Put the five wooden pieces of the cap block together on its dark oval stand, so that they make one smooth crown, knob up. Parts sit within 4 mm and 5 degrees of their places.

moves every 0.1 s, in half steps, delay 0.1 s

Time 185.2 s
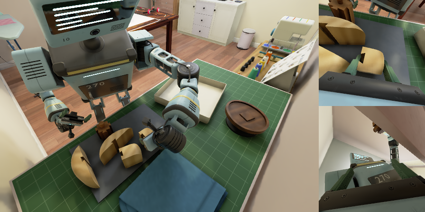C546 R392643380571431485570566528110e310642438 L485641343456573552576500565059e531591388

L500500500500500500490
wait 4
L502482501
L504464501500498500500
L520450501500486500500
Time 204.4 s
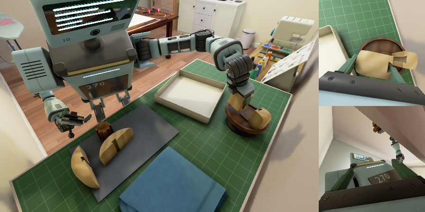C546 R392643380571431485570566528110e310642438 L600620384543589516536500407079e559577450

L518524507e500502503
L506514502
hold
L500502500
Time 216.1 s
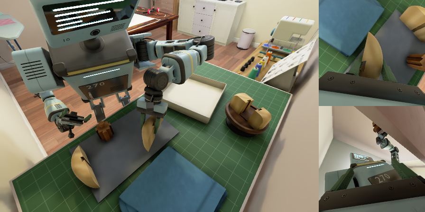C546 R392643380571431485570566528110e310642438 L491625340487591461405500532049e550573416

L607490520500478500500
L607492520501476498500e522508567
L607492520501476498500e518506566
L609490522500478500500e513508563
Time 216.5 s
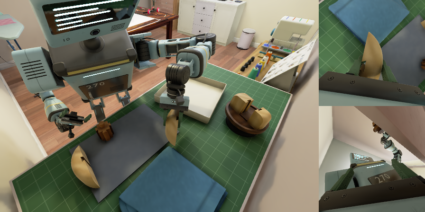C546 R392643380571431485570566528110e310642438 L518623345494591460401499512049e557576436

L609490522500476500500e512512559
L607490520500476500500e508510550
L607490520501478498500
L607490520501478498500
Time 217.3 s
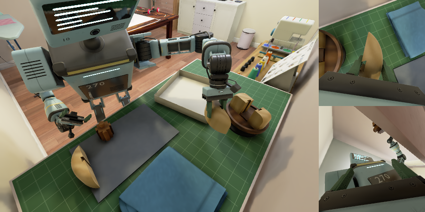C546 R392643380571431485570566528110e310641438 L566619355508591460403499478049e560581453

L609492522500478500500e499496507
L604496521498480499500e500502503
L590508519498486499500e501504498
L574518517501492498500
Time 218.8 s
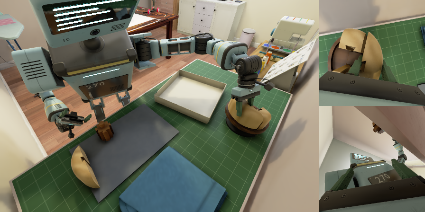C546 R392643380571431485570566528110e310642438 L596625362515591462407500462049e560583454

L507502504
L506504502
L503506503
L500506500
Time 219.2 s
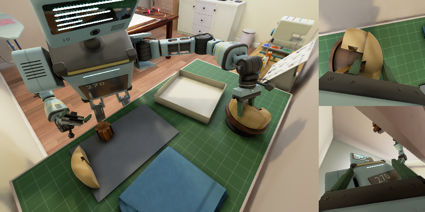C546 R392643380571431485570566528110e310642438 L598626363515591462407500462049e560583454

L500506500
L500508500
L499508502
L499506502
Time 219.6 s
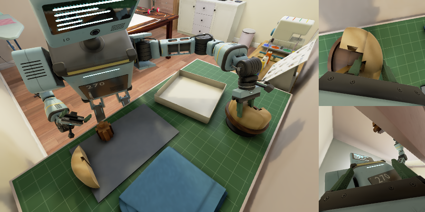C546 R392643380571431485570566528110e310642438 L598628363515591462407500462049e560584454

L500504500
L500504500
hold
hold
L500504500
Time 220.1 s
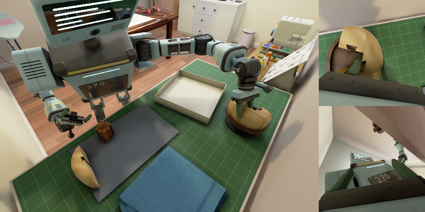C546 R392643380571431485570566528110e310642438 L598629363515591462407499462049e560584454

hold
hold
L500500500
hold
hold
hold
L500498500
hold
hold
hold
L500500500500500500514
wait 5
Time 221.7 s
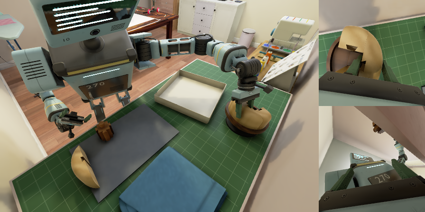C546 R392643380571431485570566528110e310642438 L598629363515591462407500462062e560584454

L500498500
L500488500
L500474500
L500452500
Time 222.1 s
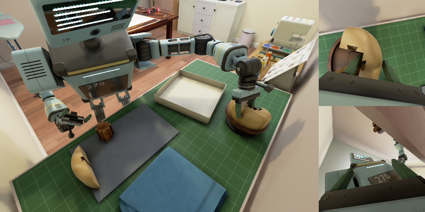C546 R392643380571431485570566528110e310642438 L598627363515591462407500462063e560584454

L500436500
L498436499
L501444498
L501460498
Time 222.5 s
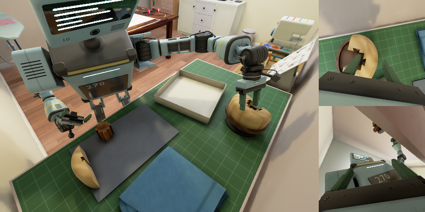C546 R392643380571431485570566528110e310642438 L598614363515591462407499462063e560581453

L500476500
L500490500
hold
L500500500
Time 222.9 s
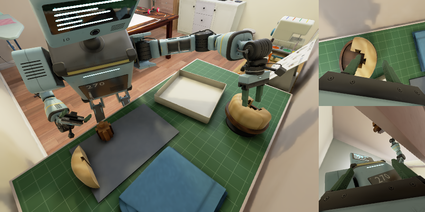C546 R392643380571431485570566528110e310642438 L598609363515591462407499462063e559579451

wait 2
B502496500
B505489500
B507482500
B510476500
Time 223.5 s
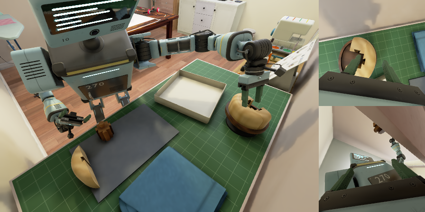C546 R391643379571431485570566528110e308642436 L597609361515591462407499462063e558579450

B512472500
B513469500
B514467500
B514467500
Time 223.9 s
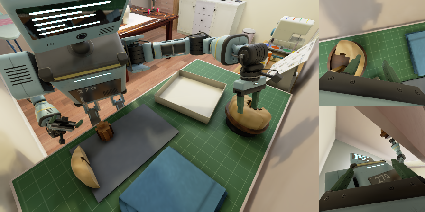C546 R381643367571431485570566528110e297642424 L587609350515591462407499462063e547579437

B513469500
B511472500
B510476500
B508481500
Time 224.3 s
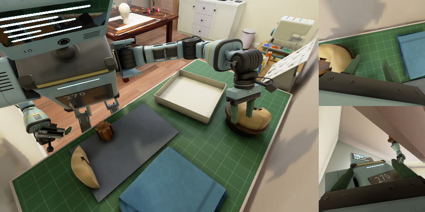C546 R372643357571431485570566528110e290642415 L578609340515591462407500462063e539579429

B505488500
hold
hold
hold
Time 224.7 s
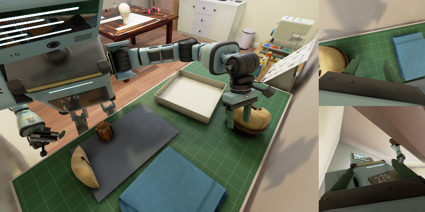C546 R368643353571431485570566528110e286642411 L573609335515591462407500462063e535579424

hold
hold
hold
hold
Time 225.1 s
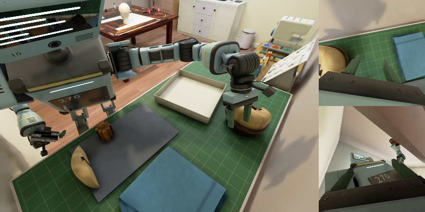C546 R368643353571431485570566528110e286642411 L574609336515591462407500462063e535579425

L480502496500508500509
L458504491500516500500
L440504488500526500500
L430504487500534500500
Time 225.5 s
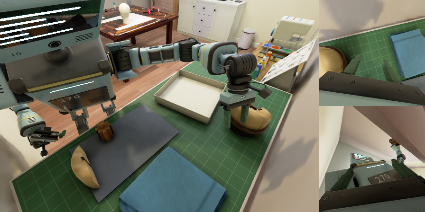C546 R368643353571431485570566528110e286642411 L568610334512591461405500470063e535579426

L429506486500536500500
L433508487500536500500
L432506488500538503500
L432504488500538503500
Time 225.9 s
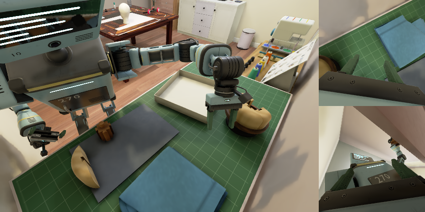C546 R368643353571431485570566528110e286642411 L552611331501591460400500497072e536581426

L432506488500538500500e499496494
L435506488500536500500e499494492
L435506488499536502500
L432506488499538502500
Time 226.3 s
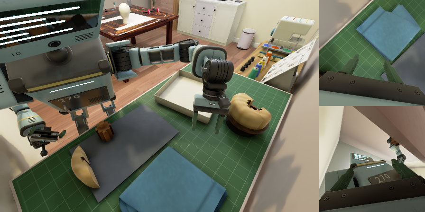C546 R368643353571431485570566528110e286642411 L538612329490591461403500526072e535580424

L434506490500538500500
L434506490502536501500
L434504490502536501500
L434506490500536500500
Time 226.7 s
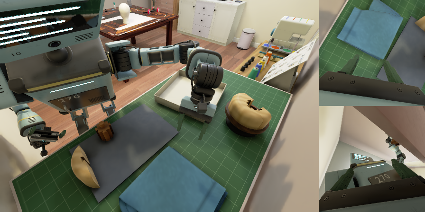C546 R368643353571431485570566528110e286642411 L525613327480591465413500549072e535580421

L435506491500536500500e497496472
L435504491500538500500e496492471
L435506491499538502500e495496468
L435506491499536502500e493496464
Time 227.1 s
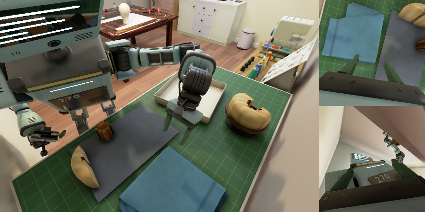C546 R368644353571431485570566528110e286641411 L508615324470591473433500574072e535579413

L435506491500536500500
L435506491500536500500
L435504491500536500500
L437506492502536501500
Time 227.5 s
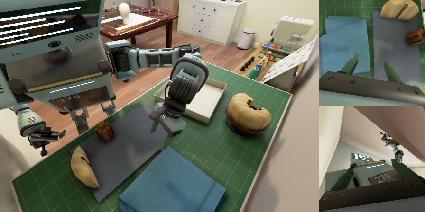C546 R368643353571431485570566528110e286642411 L496616322464591481453500588072e533579407

L438506491500536500500
L435506491500538500500
L435506491500538500500
L438504491499536502500e478494451
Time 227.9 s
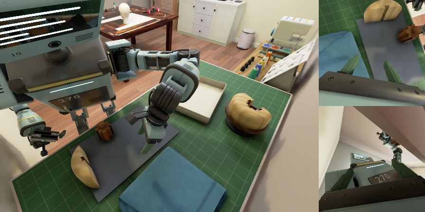C546 R368643353571431485570566528110e286642411 L481617320460592492480500598072e530579396

L437504492499536502500
L437506492500536500500
L438508491500536500500
L439506492500536500500
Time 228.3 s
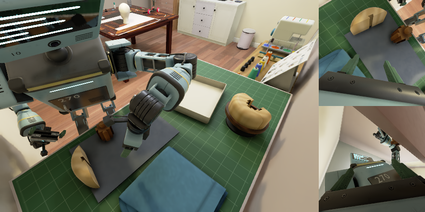C546 R368643353571431485570566528110e286641411 L466618318460591505511500599072e523579381

L439504492500536500500
L439504492500538500500
L438506491500538500500e456500446
L438506491500536500500e452496448
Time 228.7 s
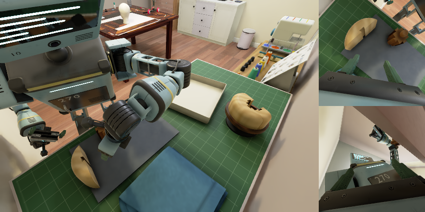C546 R368643353571431485570566528110e286641411 L454619316462591514536500593072e517580372

L439506492500536500500e450498451
L439506492500536500500e445500450
L436508489500536500500
L435508488500536500500
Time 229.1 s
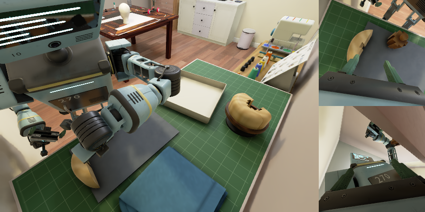C546 R368643353571431485570566528110e286642411 L440621314468591525560500580072e505579361

L432512488499530502500
L432516488499524502500
L451518491500514500500
L471518494500506500500
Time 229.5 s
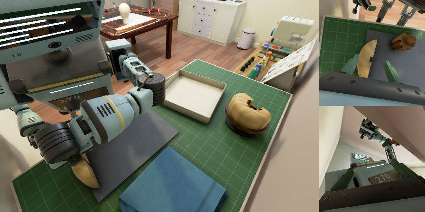C546 R368643353571431485570566528110e286642411 L425623311474591531577500563072e491581351

L488512498
L497506500
hold
L498500499
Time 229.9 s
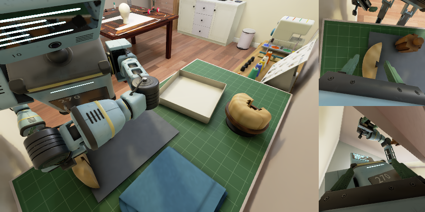C546 R368643353571431485570566528110e286642411 L421626311475591532579500561072e487583349

hold
L500500500
hold
hold
L500514500
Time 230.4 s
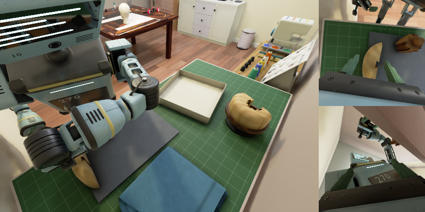C546 R368643353571431485570566528110e286642411 L421626311475591532579500561072e487583349

L500528500
L500544500
L500554500e500522497
L501550498
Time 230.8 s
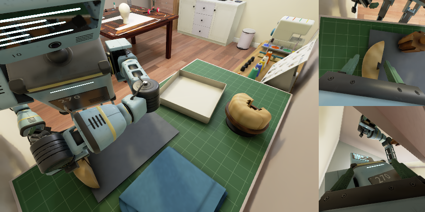C546 R368643353571431485570566528110e286642411 L421635311475591532579500561072e488587349

L500536500
L500524500
L500516500
L502510501
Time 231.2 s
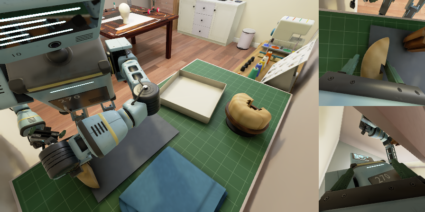C546 R368643353571431485570566528110e286642411 L421641310475591532579500561072e488590349

hold
L500500500
L500500500500500500460
L500500500500500500460
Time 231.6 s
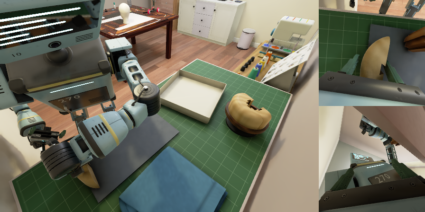C546 R368643353571431485570566528110e286642411 L421642311475591532579500561072e488590349

L500500500500500500460
L500500500500500500460
L500500500500500500490
L500500500500500500490
L500500500500500500490
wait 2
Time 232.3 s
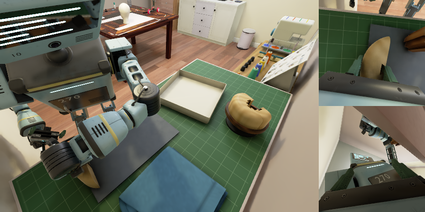C546 R368643353571431485570566528110e286642411 L421642311475591532579500561051e488590349

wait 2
L500486500
L500468500
L500442500
L498422499
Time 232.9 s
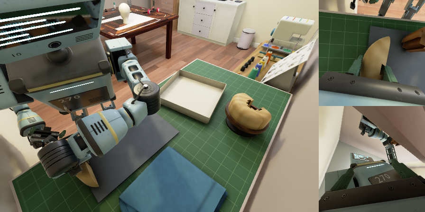C546 R368643353571431485570566528110e286642411 L421637311475591532579500561051e488589349

L500410497
Re501500498 L501410498e490448502
L500418500
L499434502
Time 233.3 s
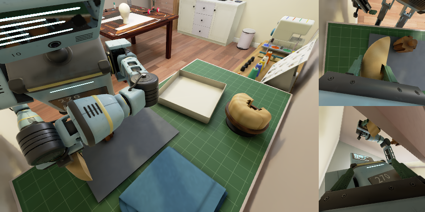C546 R368643353571431485570566528110e286642411 L421616310475591532579500561051e486577350

L500456500
L500470500
L500486500
L500494500
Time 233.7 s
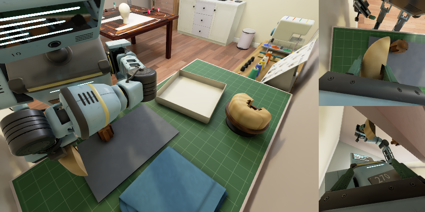C546 R368643353571431485570566528110e286642411 L421609311475591532579500561051e485574350

hold
hold
B499502500
B498506500
B496511500
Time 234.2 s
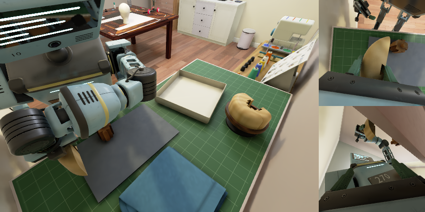C546 R369643354571431485570566528110e287642412 L422609311475591532579500561051e486573351

B494517500
B492522500
B490526499
B488530499
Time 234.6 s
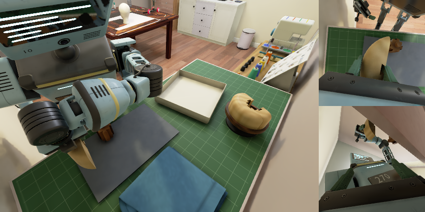C546 R374643359571431485570566528110e291642416 L428609317475591532579500561051e490573355

B487533499
B487534500
B487535500
B487535500
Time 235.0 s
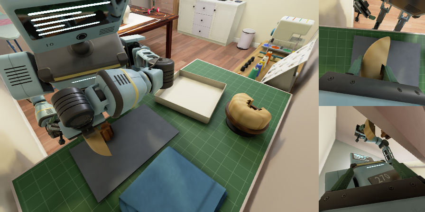C546 R385643371571431485570566528110e301642428 L438609329475591532579500561051e501574366

B487534499
B488532499
B489529500
B491524500
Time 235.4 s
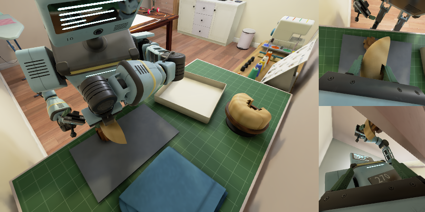C546 R396643382571431485570566527110e313642439 L449609340475591532579500561051e512574378

B493519500
B494514499
B496509500
hold
